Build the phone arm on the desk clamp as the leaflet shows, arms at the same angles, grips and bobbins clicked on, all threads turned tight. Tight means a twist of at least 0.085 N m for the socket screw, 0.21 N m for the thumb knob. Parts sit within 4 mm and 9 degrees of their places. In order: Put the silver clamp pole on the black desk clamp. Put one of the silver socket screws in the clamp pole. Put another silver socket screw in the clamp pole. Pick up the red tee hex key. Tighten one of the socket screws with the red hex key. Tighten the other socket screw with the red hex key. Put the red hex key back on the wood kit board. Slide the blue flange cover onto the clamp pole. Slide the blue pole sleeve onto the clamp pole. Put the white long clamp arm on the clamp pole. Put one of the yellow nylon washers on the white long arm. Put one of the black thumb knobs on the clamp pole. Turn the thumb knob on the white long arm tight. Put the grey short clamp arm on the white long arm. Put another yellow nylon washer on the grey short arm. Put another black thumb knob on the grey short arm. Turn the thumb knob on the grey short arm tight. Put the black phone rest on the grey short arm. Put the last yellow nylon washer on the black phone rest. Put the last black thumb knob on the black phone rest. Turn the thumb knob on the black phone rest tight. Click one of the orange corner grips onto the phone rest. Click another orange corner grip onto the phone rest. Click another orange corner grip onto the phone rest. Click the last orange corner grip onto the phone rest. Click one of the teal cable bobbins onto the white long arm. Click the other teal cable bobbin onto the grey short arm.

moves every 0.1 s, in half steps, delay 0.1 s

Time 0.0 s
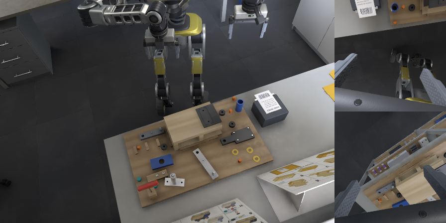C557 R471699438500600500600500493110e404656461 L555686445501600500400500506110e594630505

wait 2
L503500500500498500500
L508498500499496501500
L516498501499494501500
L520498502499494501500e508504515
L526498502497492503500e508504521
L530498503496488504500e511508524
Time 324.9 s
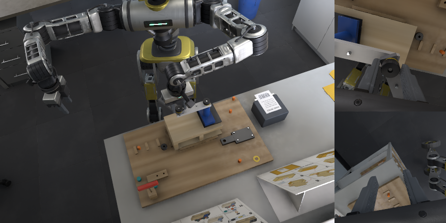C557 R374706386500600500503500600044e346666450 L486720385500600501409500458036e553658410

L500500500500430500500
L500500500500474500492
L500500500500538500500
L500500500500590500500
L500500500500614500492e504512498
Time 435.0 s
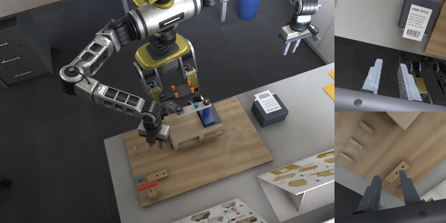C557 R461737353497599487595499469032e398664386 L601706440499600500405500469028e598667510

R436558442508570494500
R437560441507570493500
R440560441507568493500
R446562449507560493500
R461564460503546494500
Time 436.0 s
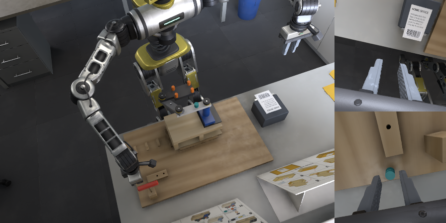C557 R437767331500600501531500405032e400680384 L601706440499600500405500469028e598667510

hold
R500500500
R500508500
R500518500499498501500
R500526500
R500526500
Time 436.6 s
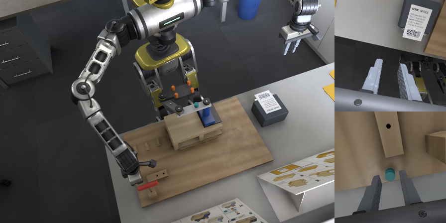C557 R437768331500600500532500405032e400681384 L601706440499600500405500469028e598667510

R500520500
R500510500
hold
hold
R500500500500500500468
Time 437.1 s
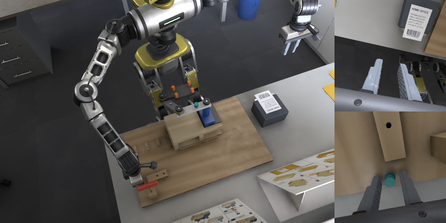C557 R437773331500600500532500405032e402683383 L601706440499600500405500469028e598667510

hold
hold
hold
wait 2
R503488506500498500500
R507476513500494500500
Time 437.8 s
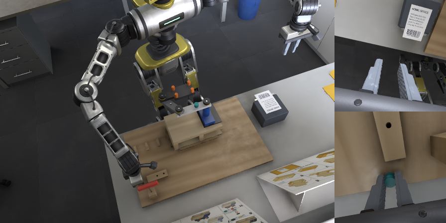C557 R437773331500600500533500405017e402683383 L601706440499600500405500469028e598667510

R518458528500484500500
R527444544500474500500
R537434560500466500500e471458511 Le500502500
R544430569501462499500e475458512
R547428572503460500500
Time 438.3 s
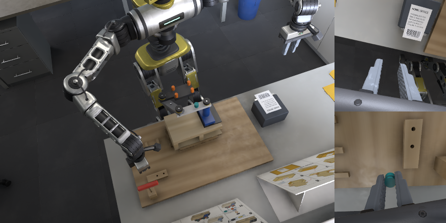C557 R444759342500600499552499415017e395675386 L601706440499600500405500469028e598667510

R546428574501458501500
R546428574500458500500
R549428574503458500500
R549428574503458500500
R549428574501458501500
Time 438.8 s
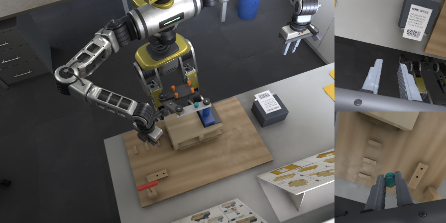C557 R457739362500600499581499441017e391667388 L601706440499600500405500469028e598667510

R549428574500458500500e520464497
R547430575500458500500e525458496
R546430574501458501500e532462495
R546432571503460500500e535464495
R543442565503464500500
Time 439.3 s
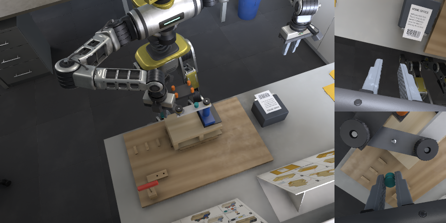C557 R470720382500600499597500477017e397658387 L601706440500600500405500469028e598667510

R536456556500468500500
R525476537500478500500
R515492522501488499500
hold
hold
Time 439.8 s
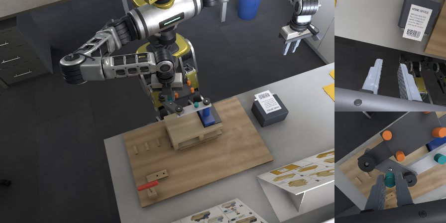C557 R477712393501600500600499498017e405652386 L601706440499600500405500469028e598667510

hold
R500506500500500503500
R500514500
R500524500
R500530500
R500528500
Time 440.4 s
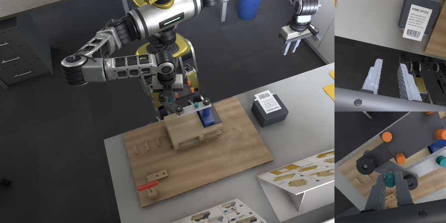C557 R477715393499600500600501498017e406653385 L601706440499600500405500469028e598667510

R500524500
R500520500
R500522500
R500526500
R500526500
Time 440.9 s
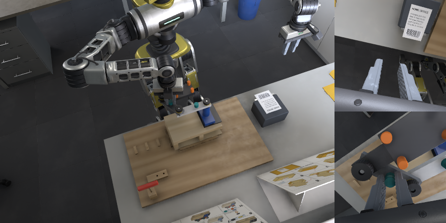C557 R477719393500600499600500498017e406655385 L601706440500600500405500469028e598667510

hold
hold
R500510500
R500504500
R500498500
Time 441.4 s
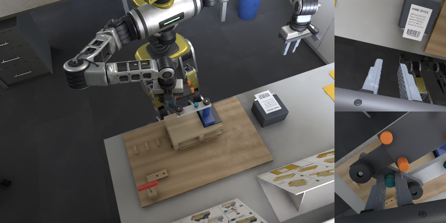C557 R477721393500600500600500498017e406656384 L601706440499600500405500469028e598667510

R501492501
hold
hold
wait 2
R500492500500500500515
hold
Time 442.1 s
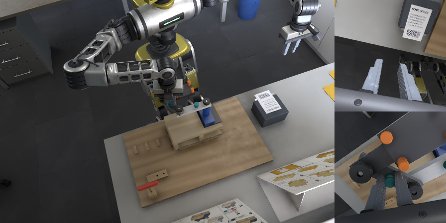C557 R477721393500600500600500498017e406656384 L601706440499600500405500469028e598667510

hold
hold
R500496500
R500482500
R500460500e497478509
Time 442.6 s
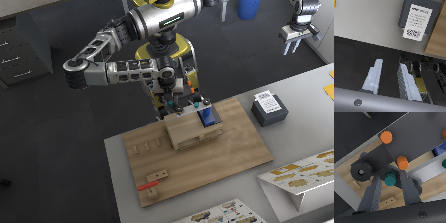C557 R477719393500600500600500498032e406655385 L601706440499600500405500469028e598667510

R499440501
R500428500
R500424500
R500434500
R500452500
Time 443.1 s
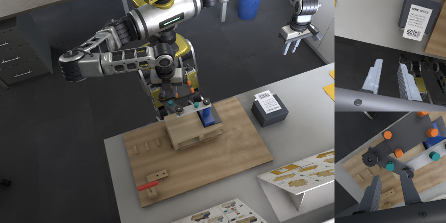C557 R477703393500600500600500498032e405649387 L601706440499600500405500469028e598667510

R500472500
R500488500
hold
hold
hold
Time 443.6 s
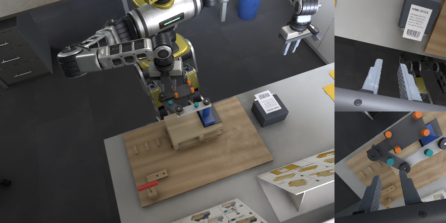C557 R477696393500600500600500498032e405646388 L601706440499600500405500469028e598667510

hold
hold
hold
hold
hold
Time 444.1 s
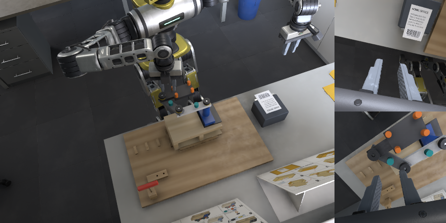C557 R477696393500600500600500498032e405646388 L601706440499600500405500469028e598667510

hold
hold
hold
hold
hold
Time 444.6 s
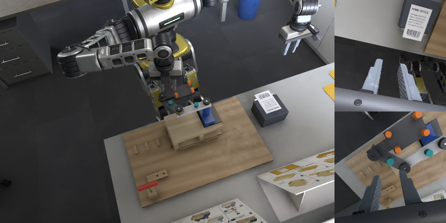C557 R477696393500600500600500498032e405646388 L601706440499600500405500469028e598667510

done
